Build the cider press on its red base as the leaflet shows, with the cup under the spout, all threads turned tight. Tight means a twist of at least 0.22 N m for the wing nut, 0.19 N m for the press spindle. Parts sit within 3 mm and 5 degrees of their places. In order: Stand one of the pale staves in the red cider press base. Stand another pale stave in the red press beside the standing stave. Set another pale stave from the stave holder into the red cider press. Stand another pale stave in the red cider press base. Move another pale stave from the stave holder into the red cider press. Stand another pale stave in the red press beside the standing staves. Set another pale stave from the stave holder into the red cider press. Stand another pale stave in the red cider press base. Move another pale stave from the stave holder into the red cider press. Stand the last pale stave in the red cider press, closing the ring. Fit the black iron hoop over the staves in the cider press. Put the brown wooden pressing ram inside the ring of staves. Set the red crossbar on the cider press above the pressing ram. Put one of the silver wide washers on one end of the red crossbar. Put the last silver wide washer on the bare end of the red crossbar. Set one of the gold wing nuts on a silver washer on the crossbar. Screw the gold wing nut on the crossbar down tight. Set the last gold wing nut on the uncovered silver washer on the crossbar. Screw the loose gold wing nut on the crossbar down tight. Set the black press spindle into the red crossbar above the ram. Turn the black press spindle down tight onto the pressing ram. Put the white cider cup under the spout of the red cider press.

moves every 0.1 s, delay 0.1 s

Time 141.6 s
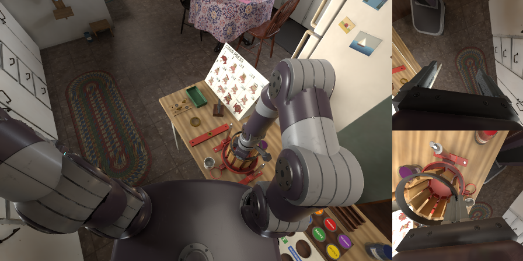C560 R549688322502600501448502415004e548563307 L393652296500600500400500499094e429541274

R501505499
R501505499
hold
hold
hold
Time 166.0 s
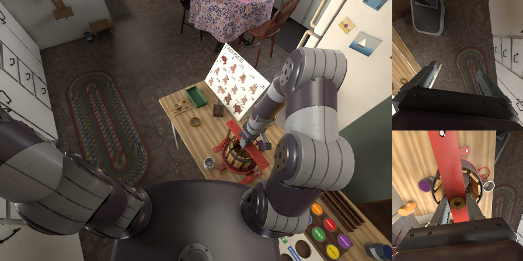C560 R557684336500600500414500449040e555561313 L392653296500600500400500499094e429542274

R501497498
R501498500
hold
R499497500500501500500
R498497499
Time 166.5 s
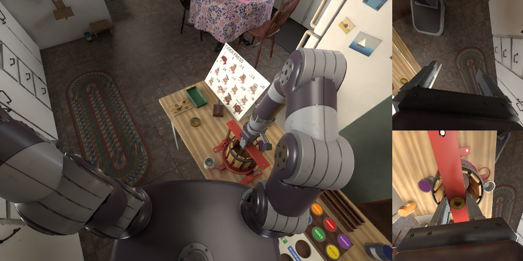C560 R558684336500600500414500449040e555561313 L392653296500600500400500499094e429542274

hold
R499498498
R500500498
R500502499
R500502499
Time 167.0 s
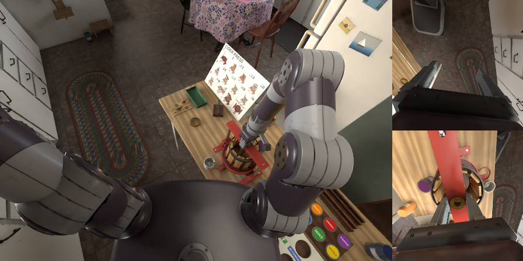C560 R557686336500600500414500449040e555563314 L392653296500600500400500499094e429542274

R500502499500500500500
R500502499
R500501499
hold
R500496499
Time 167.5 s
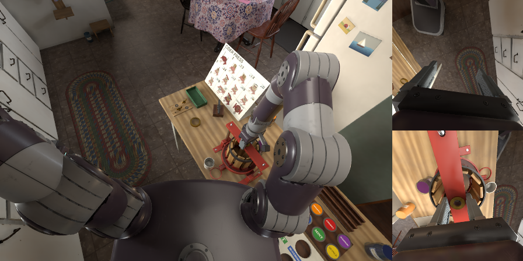C560 R558688337500600500414500449040e556564316 L393653296500600500400500499094e429542274

hold
hold
hold
hold
hold
R500496499500500500520 L499501499500500500460
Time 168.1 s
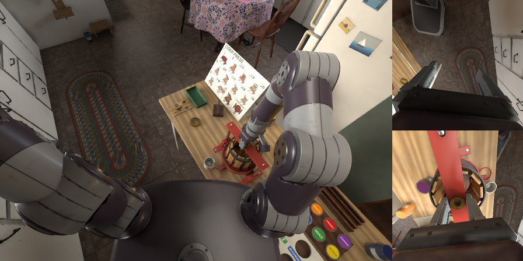C560 R558688336500600500414500449040e556564315 L392653296500600500400500499094e429542274

R500499499 L495509502500498500460
R500498499 L490520505500496500460
R500490498 L481535511500493500500
R502479497500501500500 L475546516501491500500
R515473491500504500500 L471554518501490500500
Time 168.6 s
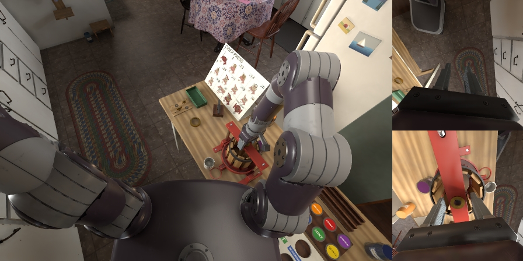C560 R558685337500600500414500449060e555561313 L387664300501600499400501491033e416551282

R532470483500508500500 L469557518501489501500
R546470476500512500500 L470558518501488501500
R553471471500514500500 L471557519501489502500
R554471468499515500500 L471555518501489502500
R552471464499515500500 L473551517501490502500
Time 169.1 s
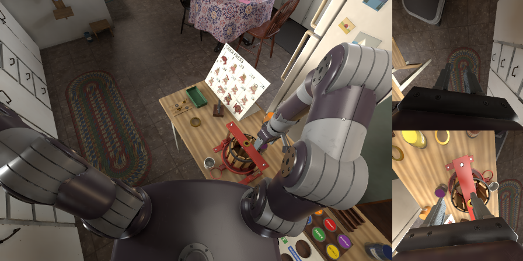C560 R577670327499600502406500465060e567549297 L371694310501600499404501472033e397579294

R549471460499515499500 L479539513501492501500
R546472457499515499500 L486526509501495501500
R543473456498514499500 L492512504501497501500
R539475458498512499500
R530482467498510499500 L500498500
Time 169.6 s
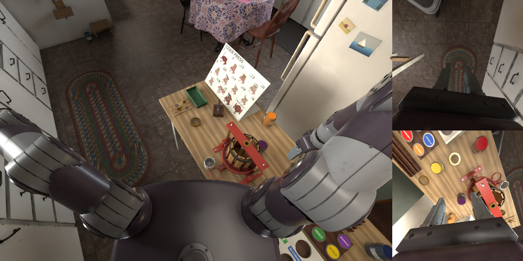C560 R601655307499600502400499490060e571541279 L363710315501600500407501462033e392593297

R521488478499507500500 L501498500500500501500
R511494489
hold
hold
hold
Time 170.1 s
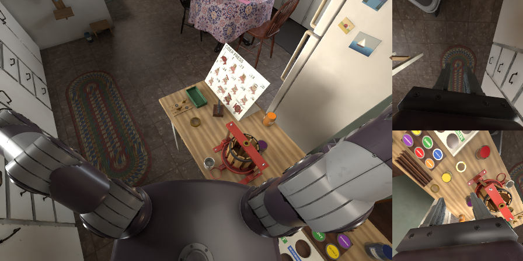C560 R608651300499600501400499498060e571540275 L362709315500600500407500462033e392592297

hold
hold
R502500499 L502498499
hold
hold
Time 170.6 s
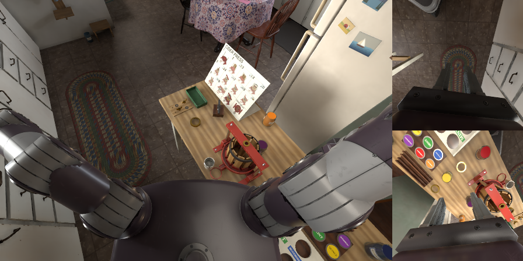C560 R608651300499600501400499498060e572540276 L363709315500600500407500462033e392592297

R501500500 L501499500
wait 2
B500501498
B500502493
B500505485
R500500499 B500508476
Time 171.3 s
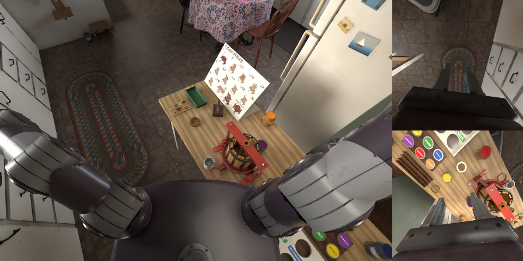C560 R608651300499600501400499498060e571540275 L363709315500600500407500462033e392592298

B500511468
B500513460
B500516453
B500518446
B500520439
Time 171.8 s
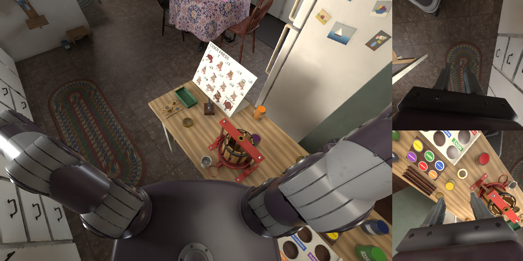C560 R608651300499600501400499498060e571540274 L363709315500600500407500462033e392592299

B500522433
B501524428
B501525424
B501526420
B501527418
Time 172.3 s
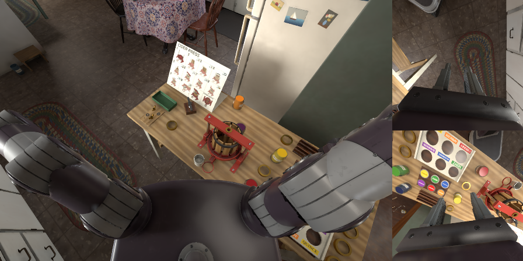C560 R608651300499600501400499498060e571540274 L363709315500600500407500462033e392592300

B501528415
B501528414
B501528414
B501528414
B501528415
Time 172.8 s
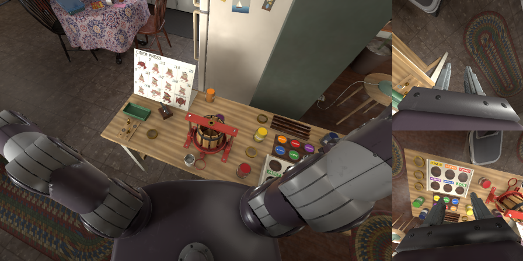C560 R608651300499600501400499498060e571540274 L363709315500600500407500462033e392592301

B501528417
B501527421
B501525424
B501523429
B500522433
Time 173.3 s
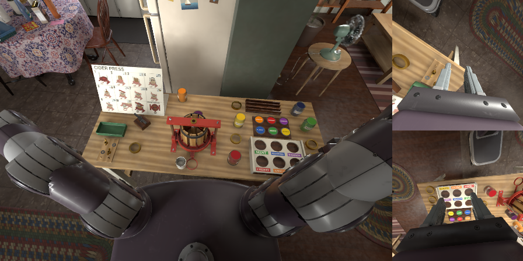C560 R608651300499600501400499498060e572540274 L363709315500600500407500462033e393592300

B500520439
B500518446
B500516453
B500513460
B500510467
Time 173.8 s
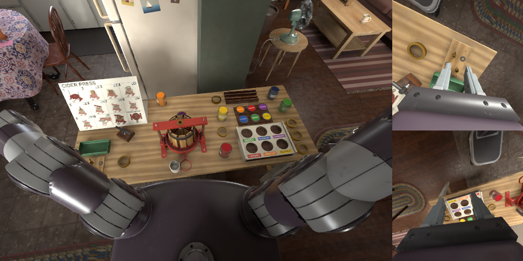C560 R608651300499600501400499498060e572540275 L363709315500600500407500462033e392592298

B500508476
B500505484
hold
hold
hold
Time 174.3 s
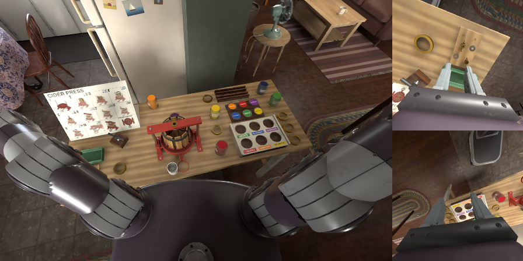C560 R608651300500600501400500498060e572540276 L363709315500600500407500462033e392592297

hold
hold
hold
L500507501
L499516502
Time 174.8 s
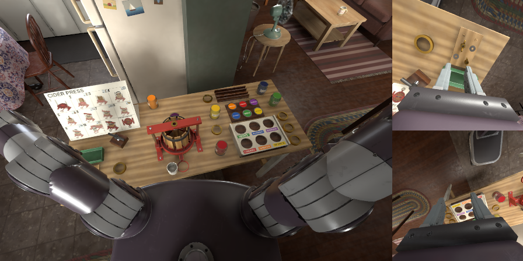C560 R608651300499600501400499498060e572540276 L363710316500600500407500462033e392593297

L500527502500501500500
L500534501
L501538499
L500536499
L500529499
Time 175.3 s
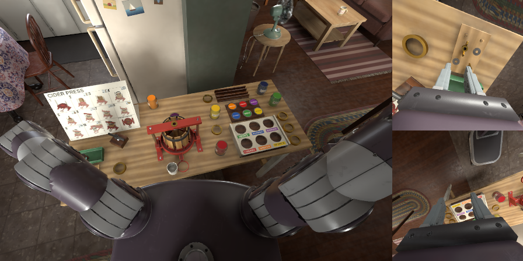C560 R608651300499600501400499498060e572540276 L363727316501600500407501463033e390609299

L501520499
L501510499
L501503499
hold
hold
L500499500
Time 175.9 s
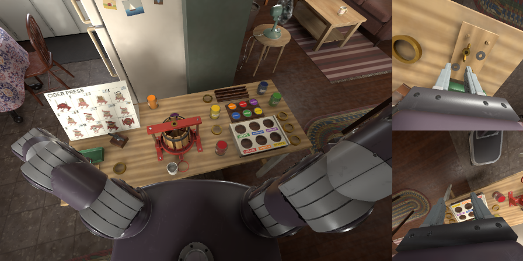C560 R608651300499600501400499498060e572540276 L362733316500600500407500463033e390615299

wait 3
L501502502
L501504505
L501505506
L501504505
L501502503
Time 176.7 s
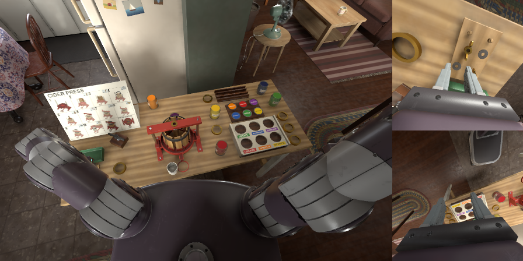C560 R608651300499600501400499498060e572540276 L362735318500600500407500463033e390618300

L501501501
L500504500
L500510499
L501513499
L501512499
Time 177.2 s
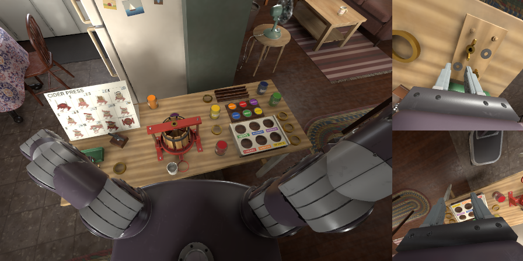C560 R608651300499600501400499498060e572540276 L362739319500600500407500463033e391622300

L501507499
hold
L501503499500499500467
hold
L500503499500500500500
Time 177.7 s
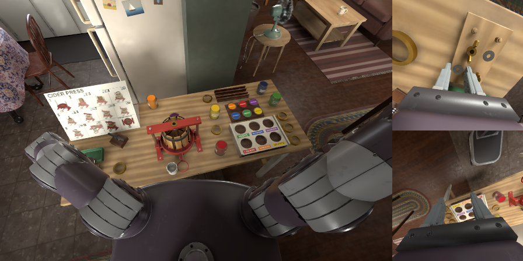C560 R608651300499600501400499498060e571540276 L362741319500600500407500462022e390623300

hold
hold
hold
L501492499
L501479500
L500459500
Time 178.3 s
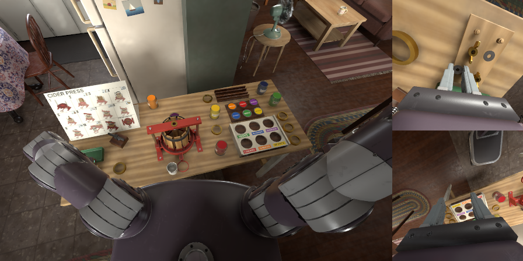C560 R608651300500600501400500498060e572540276 L363737319500600500407500462022e391619300

L501443500
L503433500
L508433502
L522440510
L537449518
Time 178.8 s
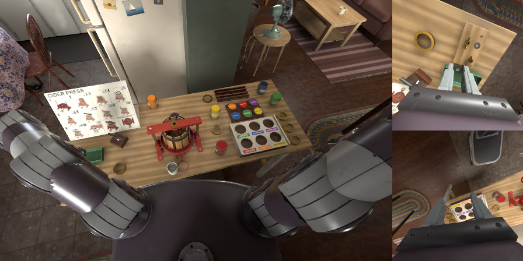C560 R608651300500600501400500498060e572540276 L367706321499600501407499462022e395589301

L550461524
L557470526
L560474527
L560475527
L560475528
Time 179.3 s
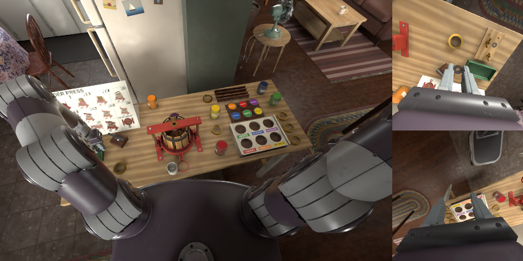C560 R608651300500600500400500498060e571540275 L394690334499600500407499462022e415572308

L560474528
L560474528
L560474527
L560475527
L559476527
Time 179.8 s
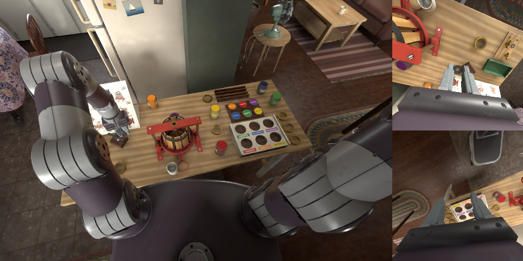C560 R608651300500600500400500498060e571540275 L424677349499600500407499463022e436562313

L554486525
L546498521
L529511513
L513517505
L503513500
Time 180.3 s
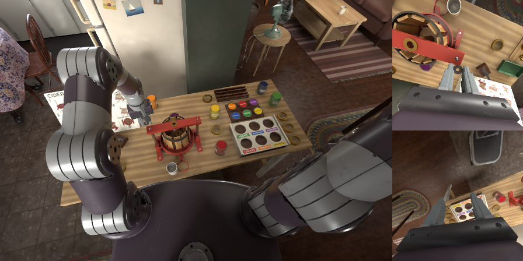C560 R608651300499600501400499498060e571540275 L443678357500600499407499463022e447565318

L499505499
hold
hold
hold
hold
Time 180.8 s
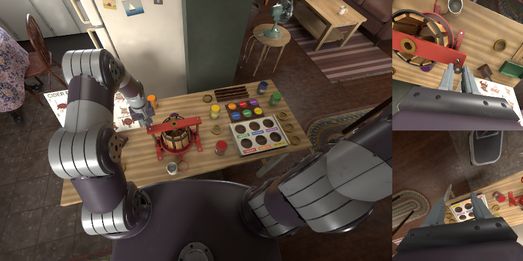C560 R608651300499600501400499498060e571540276 L443679358500600500407500463022e447566318

hold
hold
L499500498
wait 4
L499499499
hold
hold
hold
L502500495
L504502492
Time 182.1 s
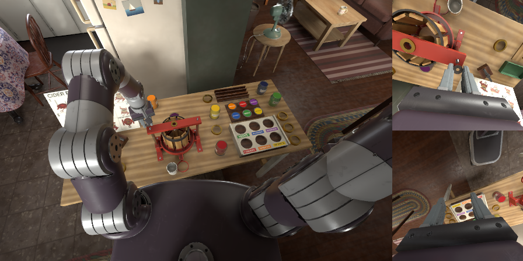C560 R608651300499600500400499498060e571540275 L444680357500600500407500463022e447566318

L504503492
L503503495
L501502497
hold
L499501499
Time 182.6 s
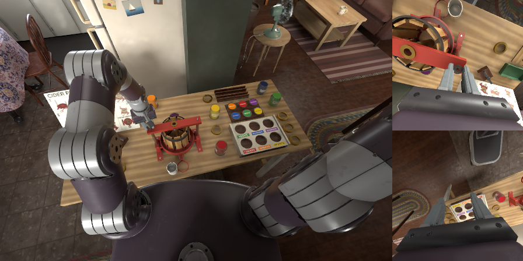C560 R608651300499600501400499498060e571540275 L445681355500600500407500463022e448566318

L499502499
L500503499
L500503499
hold
hold
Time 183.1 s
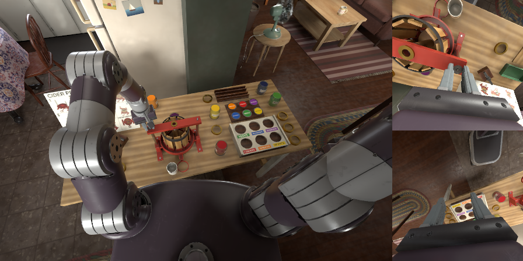C560 R608651300499600501400499498060e571540275 L445683355500600500407500463022e448567319

hold
L499503499
L499507499501500500510
L500506499
hold
hold
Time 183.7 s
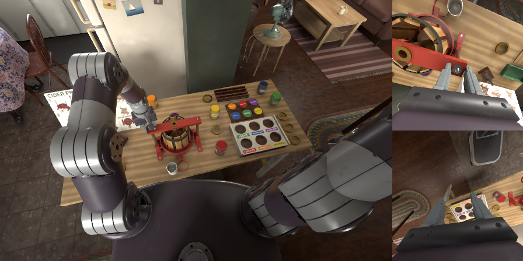C560 R608651300499600501400499498060e571540275 L445685355500600500407500463032e448568319

L499498499
L499488499
L498477498
L495467496500499500500
L488466492500497500500
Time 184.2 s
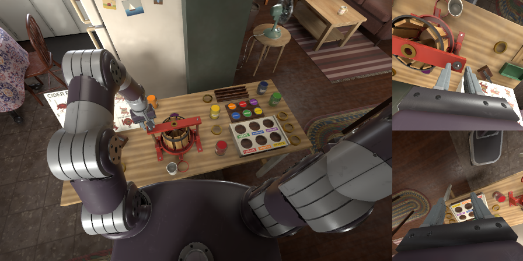C560 R608651300499600500400499498060e571540275 L444677354500600501407500462032e448562315

L470483483500493500500
L453505473499490500500
L443518468499488500500
L440520467500487500500
L440521466500487501500
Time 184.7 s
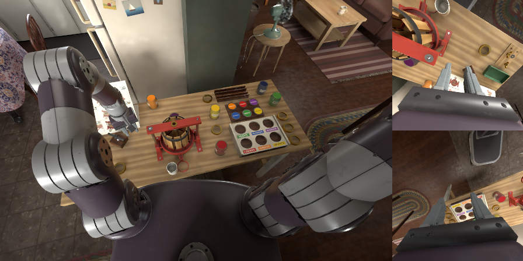C560 R608651300499600501400499498060e571540275 L422678342501600501415501447032e434561309

L441520465500488501500
L441520465500488501500
L441520465500487501500
L441521465499487501500
L441520466499487501500
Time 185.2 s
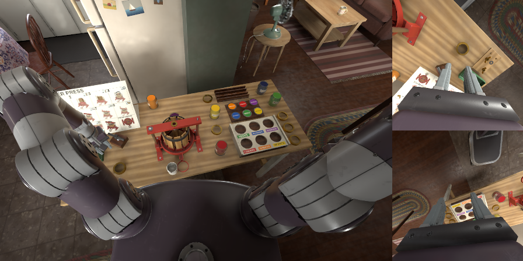C560 R608651300499600501400499498060e572540276 L392688325501600501429501429032e412569303

L440520466500487501500
L441521465500487501500
L442522465500487501500
L445523467499488501500
L455529473499490502500
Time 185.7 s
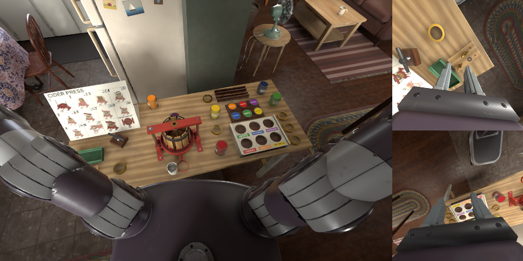C560 R608651300499600501400499498060e572540276 L362700308501600501447502415032e393583291

L467536481500493502500
L482542489500496501500
L492544495
L498546498
L500545500
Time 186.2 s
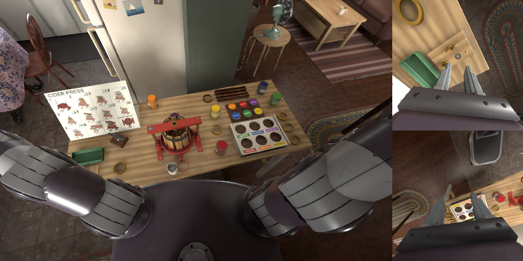C560 R608651300499600501400499498060e572540276 L353721303501600501453501412032e385605288

L502537500
L501527500
L500515500
hold
L501500500500500501500
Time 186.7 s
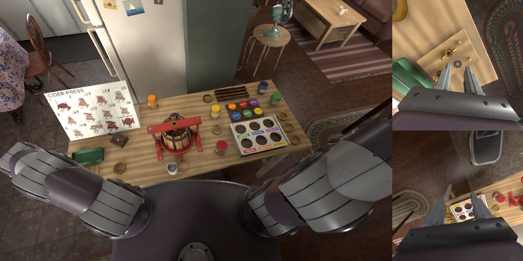C560 R608651300499600501400499498060e572540276 L353733303500600501453501412032e385616289

hold
hold
L501499499
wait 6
L502499500
hold
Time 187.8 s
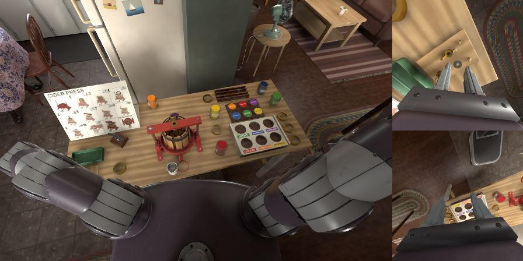C560 R608651300499600501400499498060e572540276 L353733303500600500453500412032e385616289

hold
hold
L500499500
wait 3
L500507500
L500514500
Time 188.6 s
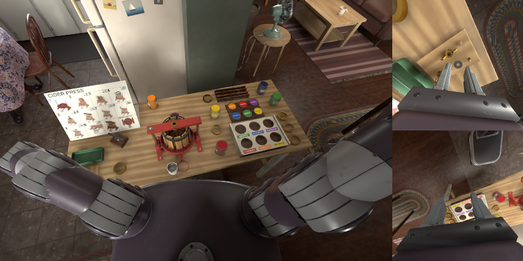C560 R608651300499600501400499498060e572540276 L353734303500600500453500412032e385617289

L501518499
L500516499
L500510499
hold
hold
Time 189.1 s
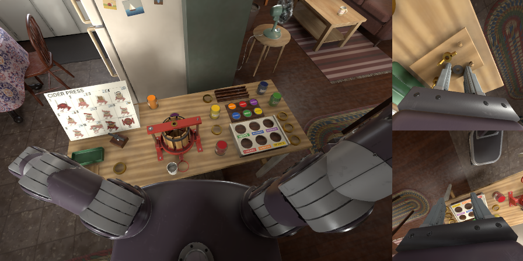C560 R608651300499600501400499498060e571540276 L352741303500600500453500412032e385624289

L501501500500500500468
hold
hold
hold
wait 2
L501490499
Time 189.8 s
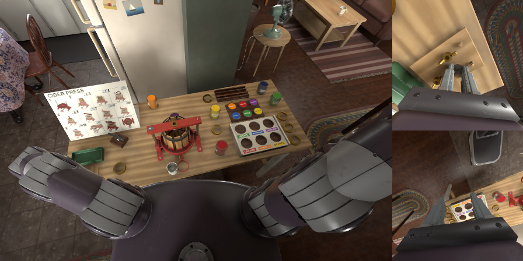C560 R608651300499600501400499498060e572540276 L352740303500600500453500412021e385624289

L501477500
L500457500
L500441500
L500431500
L503430500
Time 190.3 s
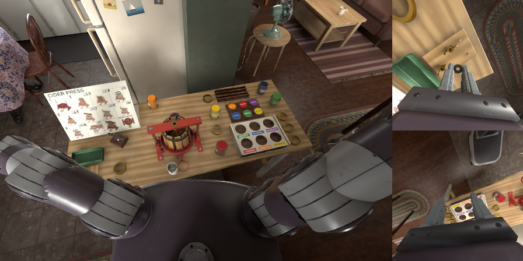C560 R608651300500600501400500498060e572540276 L353718303499600501453500412021e386601289

L514434505500501499500
L528441512500502499500
L544458521499504499500
L557475526499505499500
L564485529500506499500
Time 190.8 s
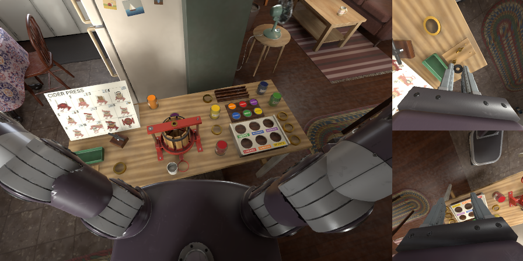C560 R608651300500600501400500498060e572540276 L369693311499600500449499414021e399576293

L565487530500506499500
L565488530500506499500
L565488529501506499500
L565488529501506498500
L565487529500506498500
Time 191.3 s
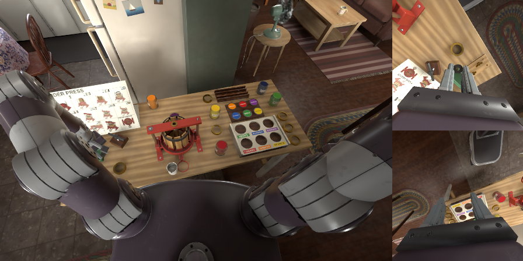C560 R608651300500600501400500498060e572540276 L402687326499600500440499420021e419566304

L566487529500506499500
L566488529501506499500
L566488529501505498500
L565487529500505498500
L565488529500506499500
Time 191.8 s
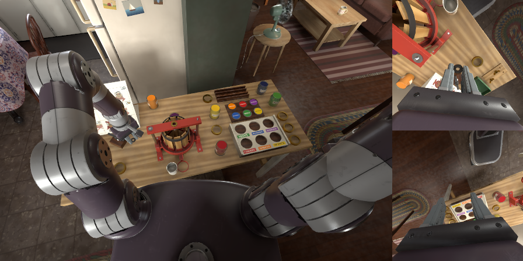C560 R608651300500600500400500498060e571540276 L435681341499600500433499426021e442561311

L565488528500506499500
L565488528501506499500
L565487529501506498500
L565488528500506498500
L564488528500506499500
